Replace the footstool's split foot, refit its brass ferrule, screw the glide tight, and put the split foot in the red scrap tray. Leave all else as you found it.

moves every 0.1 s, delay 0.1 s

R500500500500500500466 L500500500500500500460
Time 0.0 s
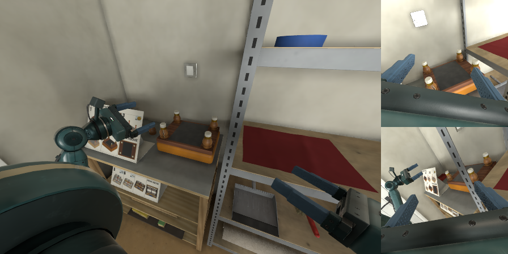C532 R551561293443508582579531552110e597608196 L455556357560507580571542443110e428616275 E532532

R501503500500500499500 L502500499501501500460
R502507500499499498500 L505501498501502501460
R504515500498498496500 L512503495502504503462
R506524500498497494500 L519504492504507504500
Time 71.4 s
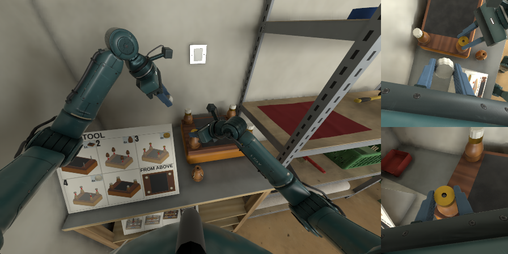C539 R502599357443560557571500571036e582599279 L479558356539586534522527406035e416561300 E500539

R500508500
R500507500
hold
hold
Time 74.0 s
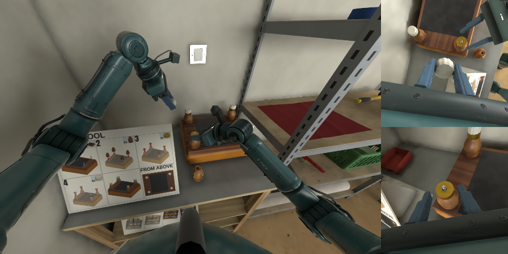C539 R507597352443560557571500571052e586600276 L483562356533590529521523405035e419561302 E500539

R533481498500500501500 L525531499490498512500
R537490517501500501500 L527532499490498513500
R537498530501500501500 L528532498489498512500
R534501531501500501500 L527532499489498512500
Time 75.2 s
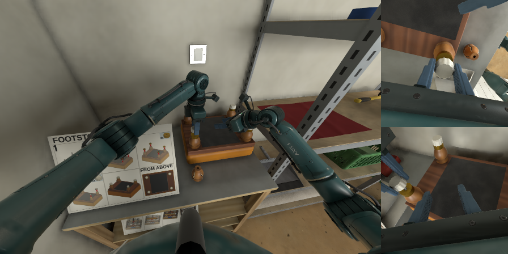C539 R532591365442558558571500571052e599592275 L505594355500600500521500402035e452559306 E500539

hold
L500500500
hold
L500501500
L500503500
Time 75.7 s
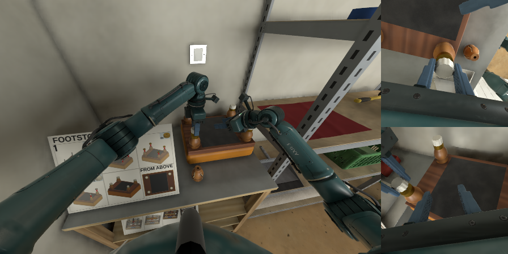C539 R532592365443558558571500570052e599592275 L505595355500600500521500402035e452560305 E500539

L500505500
L500506500
L500506500500509500500
L500504500500530500500e495495502
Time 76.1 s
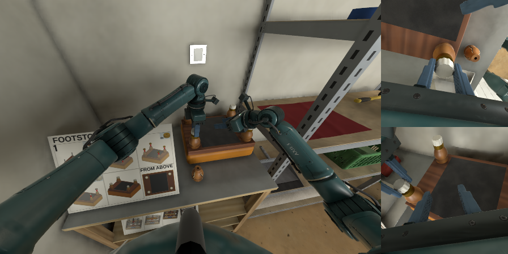C539 R532592365443558558571500571052e599592275 L505597355500600500520500402035e452561305 E500539

L500501500500548500500
L500500500500555500500
L500500500499556500500
L500500500499557500500
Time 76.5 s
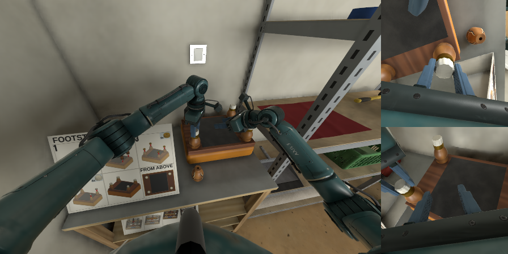C539 R532591365443558558571500571052e599592276 L504598355500600500454500411035e450559306 E500539

L500500500499556500500
L500501500499556500500
L500501500499557500500e498492502
L500501500499556501500
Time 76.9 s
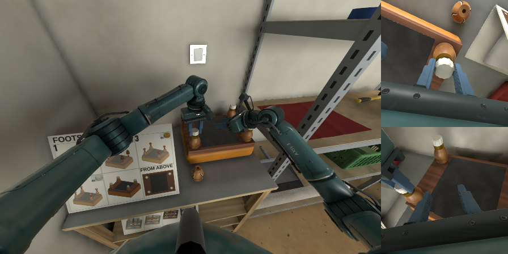C539 R532591365443558558571500571052e599592276 L504598355501600500403501474035e449558306 E500539

L501501500499556501500
L501501500499557501500
L501501500500557501500
L501501500500557501500
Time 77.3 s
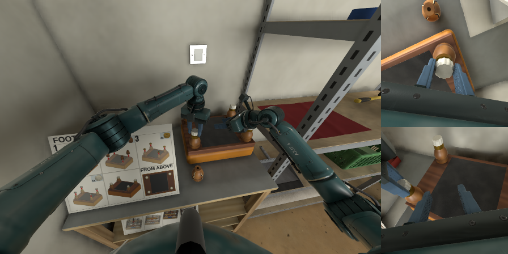C539 R532592365443558558571500570052e599592275 L504598355501600500415501553035e448555307 E500539

L501501500500556501500e499493501
L501501500500557500500
L501501500500556500500
L501501500500556500500
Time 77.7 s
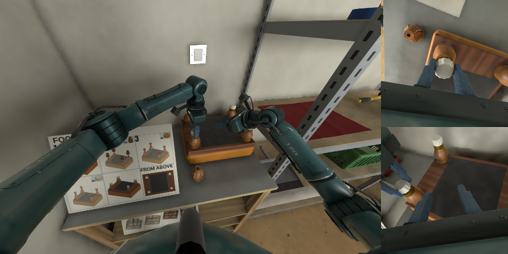C539 R532592365443558558571500571052e599592275 L504598355501600500482500598035e447553307 E500539

L501501500499557500500
L501501500499557501500
L501501500500557500500e499494501
L501501500499556500500
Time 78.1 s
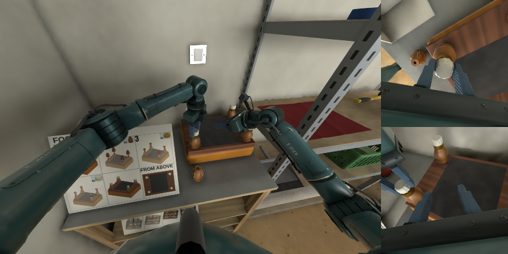C539 R532592365443558558571500570052e599592275 L504598355500600500560500580035e447552307 E500539

L501501499499556500500
L501501499499557500500
L501501499499556500500
L501501499499556500500
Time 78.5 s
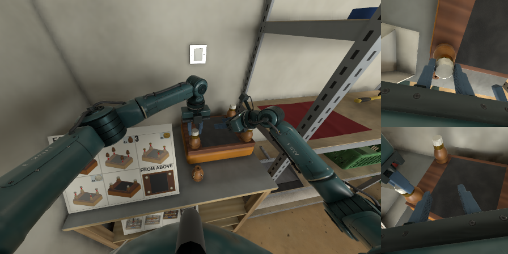C539 R532592365443558558571500571052e599592275 L504598355501600500600499510035e446550307 E500539

L501501499499548501500
L500501499500527501500
L500501499500509500500e499496501
hold
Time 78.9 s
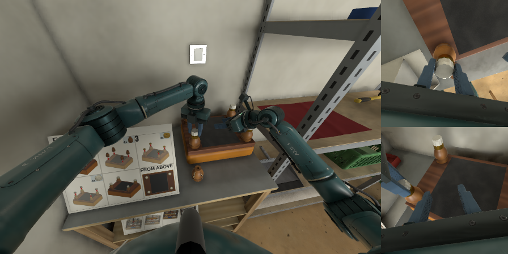C539 R532592365443558558571500571052e599592275 L505598355501600500590500457035e446550307 E500539

hold
hold
L500500500500500500500
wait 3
L500500500500500500510
hold
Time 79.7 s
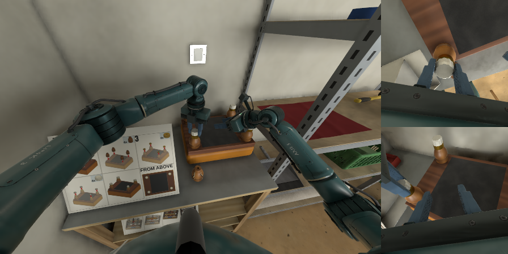C539 R532592365443558558571500571052e599592275 L505598355501600500590500456035e446549308 E500539

hold
hold
L500500500500494500500
L500500500500474501500
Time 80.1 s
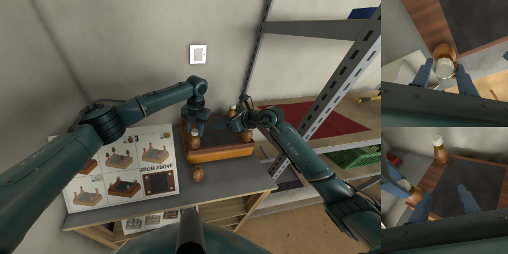C539 R532591365443558558571500571052e599592275 L505598355501600500590499457045e446549308 E500539

L500501500500454501500
L500501500500445500500
L500500499501443500500e499502500
L500499499501443500500
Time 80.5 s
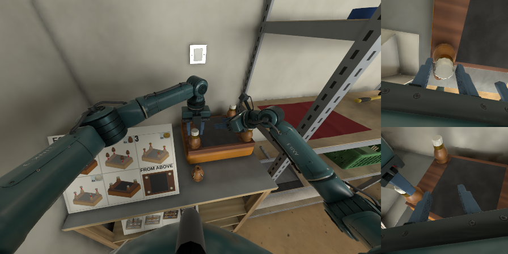C539 R532592365443558558571500571052e599592275 L504598355500600500598500521045e447550307 E500539

L500499500500443500500
L500500500500443500500
L500501500500443500500e501502500
L501500500501444500500
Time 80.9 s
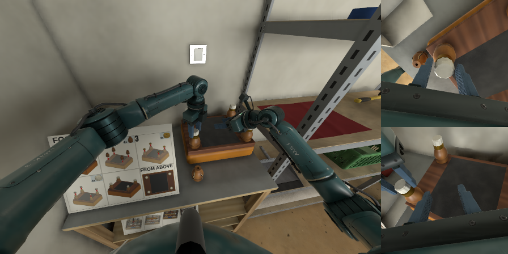C539 R532591365443558558571500571052e599592275 L504598355500600500550500587045e447551307 E500539

L500500500501443500500
R500500500 L500500500500443500500
L500500500500443500500e502502500
L500500500500443500500
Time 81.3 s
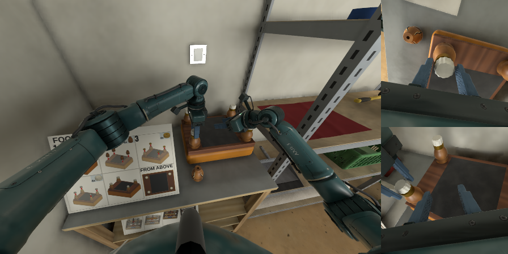C539 R532591365443558558571500571052e599592275 L504598355500600500469500595045e447553307 E500539

L500500500500443500500
L500500500500443500500
L500500500501443500500
L500500500501443500500e501503500
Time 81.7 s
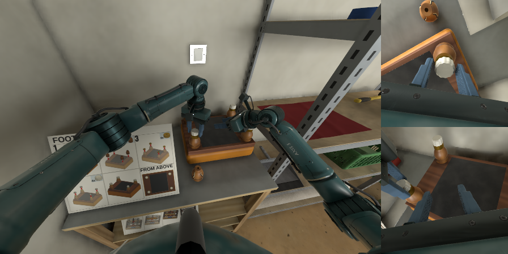C539 R532591365443558558571500571052e599592275 L505598355500600500409500541045e448554307 E500539

L500500500500443500500
L500499500500443500500
L500500500500443500500
L500500500501443500500e501502500
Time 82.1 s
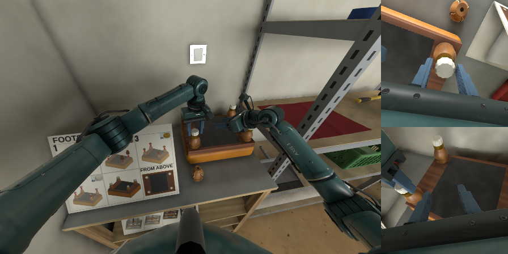C539 R532591365443558558571500571052e599592275 L504598355500600500408500460045e449556306 E500539

L500500500501443500500
L500500500501443500500
L501501500500443500500
L501500500500443500500
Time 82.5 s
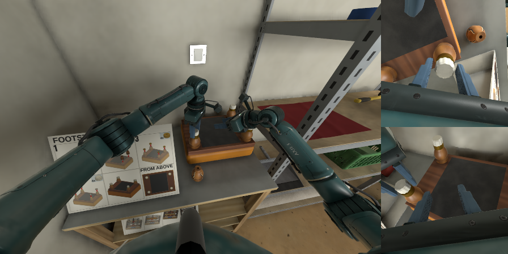C539 R532592365443558558571500571052e599592275 L504598355500600500469500405045e449558306 E500539

L500500500500449500500
L499500500501469500500
hold
L500500500500498500500
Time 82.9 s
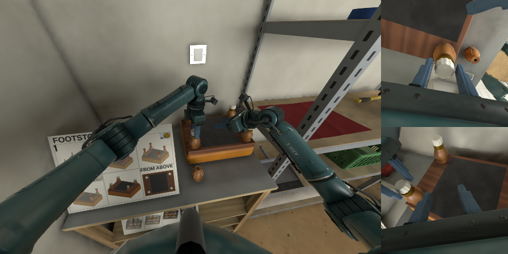C539 R532592365443558558571500571052e599592275 L504598355500600500527500404045e451561305 E500539

L500500500500500500477
hold
hold
L500500500
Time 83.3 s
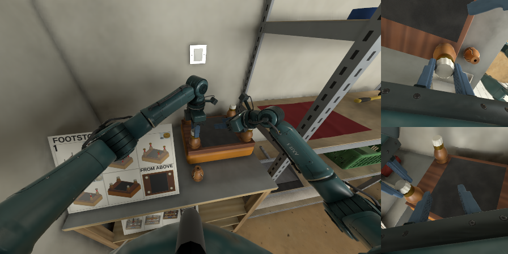C539 R532592365443558558571500571052e599592275 L505598355500600500527500404035e451561305 E500539

L500500500500505500500
L500500500499526500500e497493502
L500500500499546500500
L500500500499555500500
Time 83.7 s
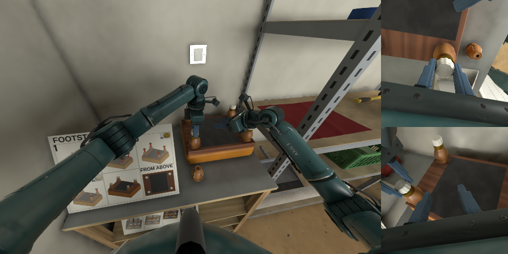C539 R532591365443558558571500571052e599592276 L505598355500600500502500400034e450560306 E500539

L500500500499557500500
L500500500499557500500
L500500501499557501500
L500500501499557501500e499492501
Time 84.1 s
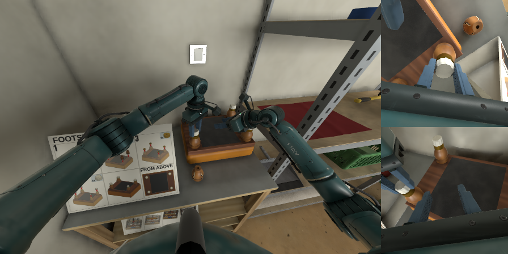C539 R532591365443558558571500571052e599592276 L505598355501600500428501431034e449558306 E500539

L500500501499557501500
L500501501499557501500
L500501501499557501500
L501501501500558501500
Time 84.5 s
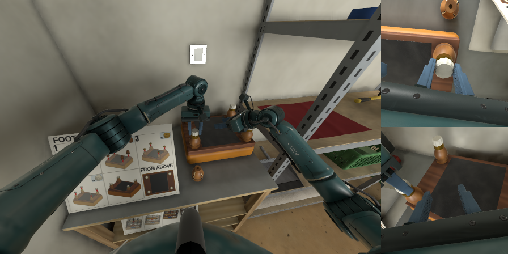C539 R532591365443558558571500571052e599592276 L504598355501600500400501507034e448556307 E500539

L501501501500557501500e499492501
L501501501500557501500
L501501501500557501500
L502501501500557501500
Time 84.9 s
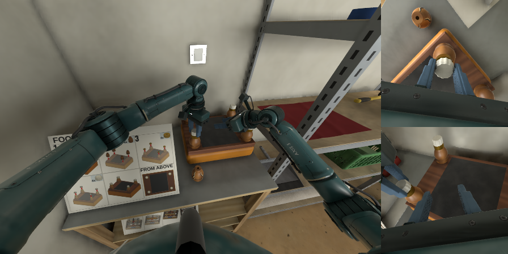C539 R532591365443558558571500570052e599592276 L504598355501600500438501578034e447553307 E500539

L502501501500558500500
L502501501500558500500
L502501500500557500500e500495501
L502501500500557500500
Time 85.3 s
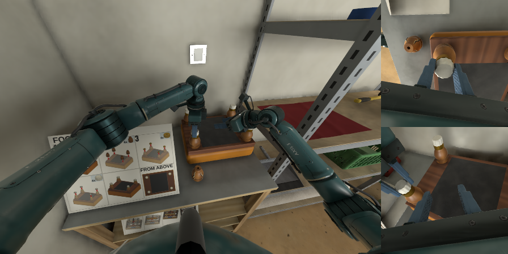C539 R532591365443558558571500570052e599592276 L504598355500600500517500599034e447552307 E500539

L502501500499557500500
L502501500499557500500
L502501500499558500500
L501501499499558500500e500493501
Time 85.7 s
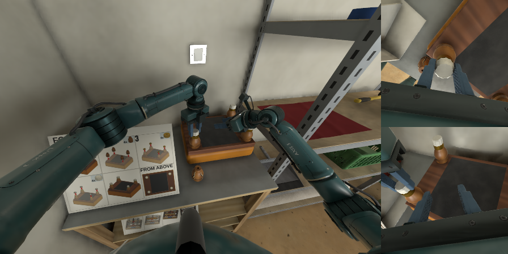C539 R532591365443558558571500571052e599592276 L504598356501600500584500554034e447551307 E500539

L501501499499558500500
L501501499499557501500
L501501499500552501511
L500501499500532500500
